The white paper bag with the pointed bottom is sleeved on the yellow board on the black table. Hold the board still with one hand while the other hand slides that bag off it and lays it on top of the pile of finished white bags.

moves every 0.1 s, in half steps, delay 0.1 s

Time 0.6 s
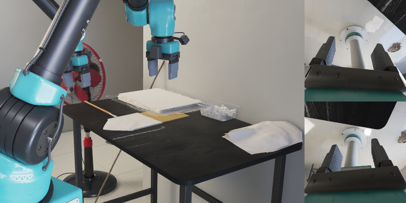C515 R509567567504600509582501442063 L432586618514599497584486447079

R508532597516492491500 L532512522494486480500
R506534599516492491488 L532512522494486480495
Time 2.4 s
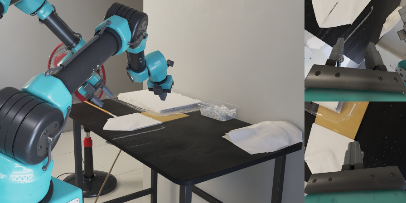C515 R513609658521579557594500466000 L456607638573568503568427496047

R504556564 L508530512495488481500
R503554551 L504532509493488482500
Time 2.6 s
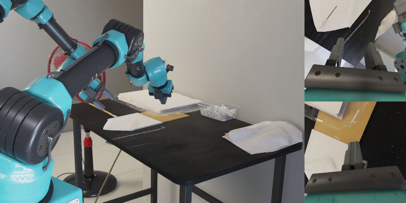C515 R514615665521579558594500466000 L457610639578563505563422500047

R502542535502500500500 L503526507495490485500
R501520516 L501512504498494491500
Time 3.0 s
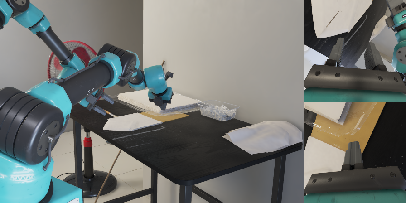C515 R514621670521579558594500466000 L458613640582557508557418505047

hold
hold
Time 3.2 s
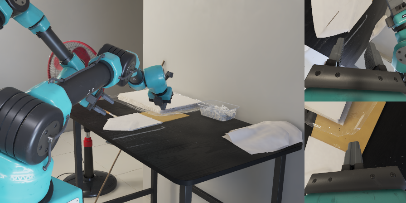C515 R514621670521579558594500466000 L458613640582557508557418506047

R499514504 L518510514
R499530508 L534522527
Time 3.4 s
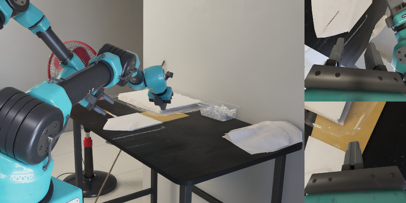C515 R514622670521579558594500466000 L459614642582557508557418506047

R500542508502500498500 L544538535500498500500
R501538506 L544548535
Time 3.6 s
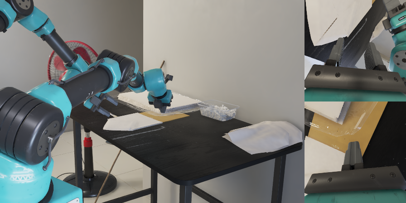C515 R514627671521578559594500466000 L465619646582557508557418506047

R499534504 L534550527
R498524502502500500500 L517542516
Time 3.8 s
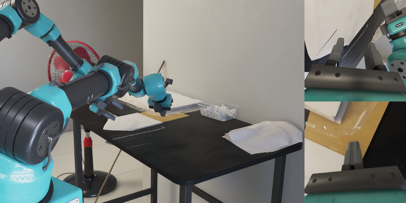C515 R514630671521578559594500466000 L468623649582557508557418506047

R500520500 L507536507
R502518500 L504528503
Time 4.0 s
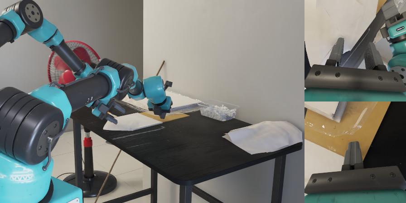C515 R514632671521577560594500466000 L469627649582557508557418506047

L502514502
R500506500
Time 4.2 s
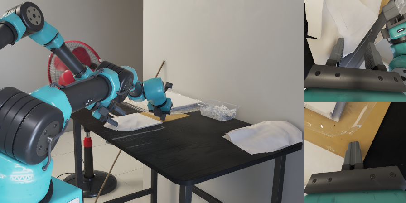C515 R514633671521577560594500466000 L469628650582557509557418506046

L500508500
hold
L498508498
L488508490
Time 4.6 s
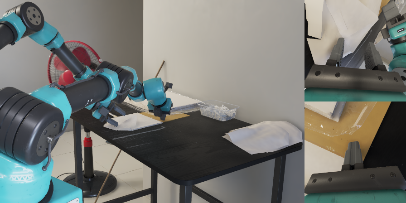C515 R514633671521577560594500466000 L469628650582557509557418506045

L475506481
L461506470
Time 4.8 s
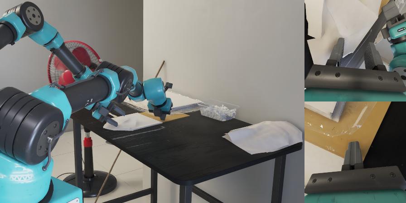C515 R514633671521577560594500466000 L467628648582557509557418506045

L454506465
L450506462
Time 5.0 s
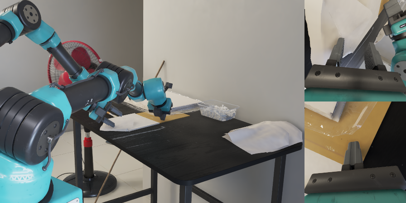C515 R514633671521577560594500466000 L463628645582557509556418506045

L451506460
L451506460500500502500
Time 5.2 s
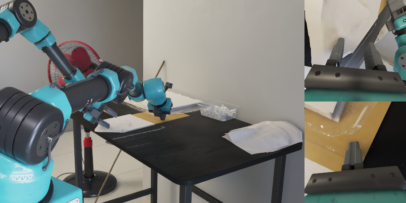C515 R514633671521577560594500466000 L458628641582557509556418506046

L452506462
L454506465
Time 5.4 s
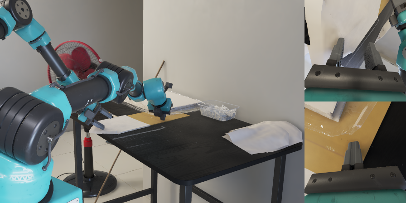C515 R514633671521577560594500466000 L452628636582557510557418506045

L457504468
L464490475499500496500
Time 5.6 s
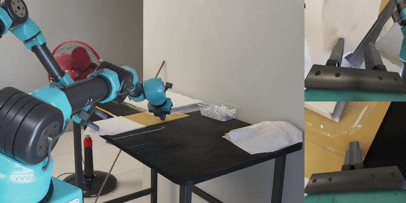C515 R514633671521577560594500466000 L449628634582557510557418506046

L466478485500500488500
L456474488501502484500
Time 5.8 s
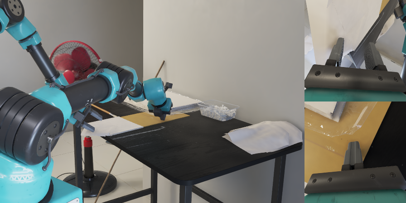C515 R514633671521577560594500466000 L445627632583555510554416506047

L443480487501502482500
L439496487502500480500
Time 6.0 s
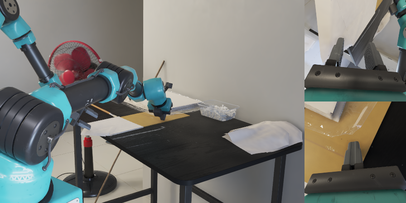C515 R514633671521577560594500466000 L439624630587549510549413505047

L441514487502500478500
L451534489502500478500
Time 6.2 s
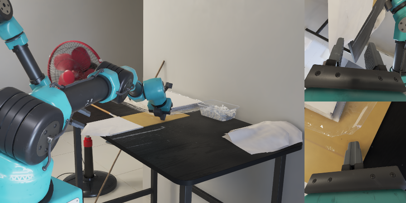C515 R514633671521577560594500466000 L431625628591540510540408504047

L465548491502500480500
L483550495501500482500
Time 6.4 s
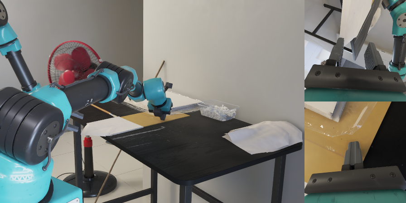C515 R514633671521577560594500466000 L428629627593535511535406503047

L500542498501500484500
L522524504
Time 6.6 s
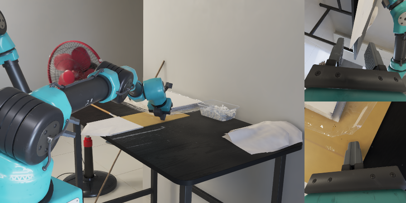C515 R514633671521577560594500466000 L427634627595528511528404503047

L537508507
L547500509500500500500
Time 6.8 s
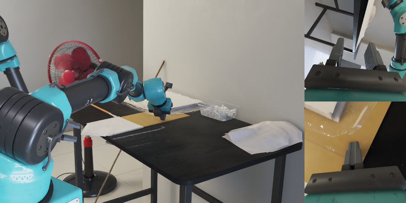C515 R514633671521577560594500466000 L431636628596526511526403503047

L551498510500500500466
L545496509
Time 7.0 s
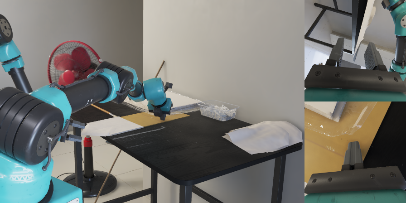C515 R514633671521577560594500466000 L435636629596526511526403503047

L538496505
L522498504
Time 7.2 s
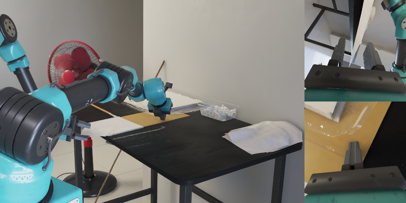C515 R514633671521577560594500466000 L440635630596526511526403503032

hold
hold
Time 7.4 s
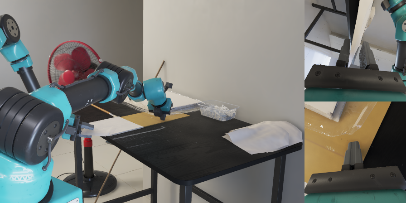C515 R514633671521577560594500466000 L442635630596526511526403503014

hold
hold
hold
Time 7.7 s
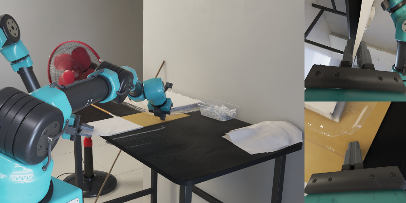C515 R514633671521577560594500466000 L442635630596526511526403503013

hold
L500500500500500500497
hold
L500500500500500500497
